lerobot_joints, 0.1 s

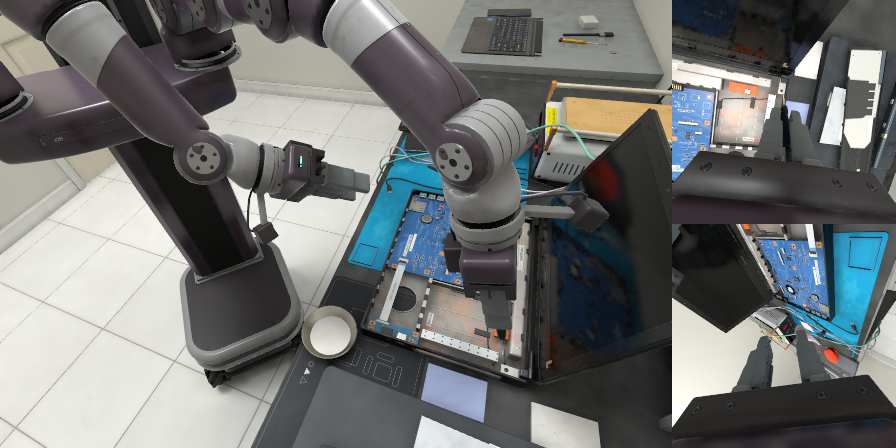R joints -44 55 17 75 122 38 154, 433 326 935, 14 86 -49, -60 -32 -73, 32. L joints 19 81 -9 44 0 43 -152, 680 403 888, 33 11 -94, 70 -69 16, 11. Torso joints 728. Camera 811 177 1291, -66 19 -73, 38 92 -10
{"right_j1.pos": -43.5, "right_j2.pos": 55.4, "right_j3.pos": 17.1, "right_j4.pos": 75.0, "right_j5.pos": 121.6, "right_j6.pos": 38.1, "right_j7.pos": 154.4, "right_grip.pos": 34, "left_j1.pos": 19.1, "left_j2.pos": 81.1, "left_j3.pos": -8.8, "left_j4.pos": 44.5, "left_j5.pos": 0.2, "left_j6.pos": 42.9, "left_j7.pos": -152.1, "left_grip.pos": 12, "t1.pos": 728.5}

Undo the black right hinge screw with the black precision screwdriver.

{"right_j1.pos": -43.5, "right_j2.pos": 55.4, "right_j3.pos": 17.1, "right_j4.pos": 75.0, "right_j5.pos": 121.6, "right_j6.pos": 38.1, "right_j7.pos": 154.4, "right_grip.pos": 34, "left_j1.pos": 19.4, "left_j2.pos": 84.4, "left_j3.pos": -9.9, "left_j4.pos": 39.9, "left_j5.pos": 0.1, "left_j6.pos": 46.0, "left_j7.pos": -152.4, "left_grip.pos": 0, "t1.pos": 728.5}
